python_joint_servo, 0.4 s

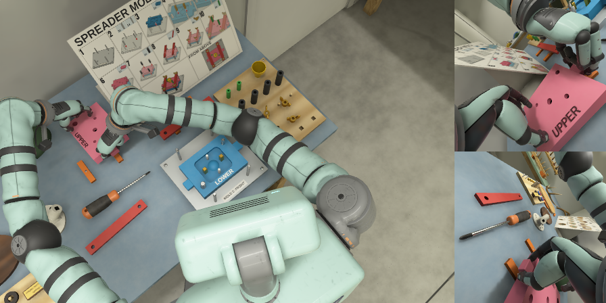R joints 81 12 -40 67 98 -89 -21, 564 118 29, 21 3 -98, -19 98 -1, 8, tips 13 26 104, 13 56 105, 6 37 56. L joints 85 40 -46 48 125 -91 -32, 681 155 46, 5 1 -100, -21 98 0, 33, tips 13 -8 105, 13 -70 105, 5 -37 63. Torso joints 169. Base. Camera 107 45 959, 29 -18 -94, -55 -84 0
right.servo_j([1.420, 0.211, -0.700, 1.175, 1.713, -1.559, -0.373])
right.gripper.move(0.008)
right.move_thumb(0.013, 0.026, 0.104)
right.move_index(0.013, 0.056, 0.105)
right.move_middle(0.006, 0.037, 0.056)
left.servo_j([1.488, 0.694, -0.806, 0.838, 2.185, -1.584, -0.564])
left.gripper.move(0.033)
left.move_thumb(0.013, -0.008, 0.105)
left.move_index(0.013, -0.070, 0.105)
left.move_middle(0.005, -0.037, 0.063)
torso.move(0.169)
base.move(0.000, 0.000, 0.000)

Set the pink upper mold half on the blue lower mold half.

right.servo_j([1.441, 0.205, -0.694, 1.139, 1.748, -1.582, -0.371])
right.gripper.move(0.000)
right.move_thumb(0.016, 0.054, 0.091)
right.move_index(0.017, 0.029, 0.093)
right.move_middle(0.006, 0.037, 0.053)
left.gripper.move(0.032)
left.move_middle(0.005, -0.037, 0.062)
